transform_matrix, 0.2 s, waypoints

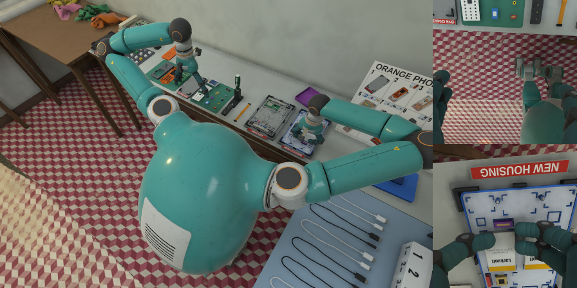R 429 -181 18, 12 0 -99, 1 100 0, 20, tips 0 -19 129, 12 18 130, -12 18 131. L 277 279 200, 0 0 -100, 0 -100 0, 126, tips 0 75 145, 12 -74 147, -12 -74 147. Base. Camera -213 -258 827, 42 38 -82, 59 -80 -6
right matrix: -0.992 0.013 0.122 0.429 0.012 1.000 -0.001 -0.181 -0.122 0.001 -0.993 0.018; gripper: 0.020; thumb: 0.000 -0.019 0.129; index: 0.012 0.018 0.130; middle: -0.012 0.018 0.131
left matrix: 1.000 0.002 0.000 0.277 0.002 -1.000 -0.001 0.279 0.000 0.001 -1.000 0.200; gripper: 0.126; thumb: 0.000 0.075 0.145; index: 0.012 -0.074 0.147; middle: -0.012 -0.074 0.147
base: 0.000 0.000 0.000

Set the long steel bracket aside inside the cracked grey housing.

right matrix: -0.958 -0.269 0.098 0.454 -0.269 0.963 0.019 -0.144 -0.099 -0.008 -0.995 0.028; gripper: 0.000; thumb: 0.000 -0.001 0.120; index: 0.012 0.003 0.124; middle: -0.012 0.003 0.124
base: 0.000 0.000 0.001
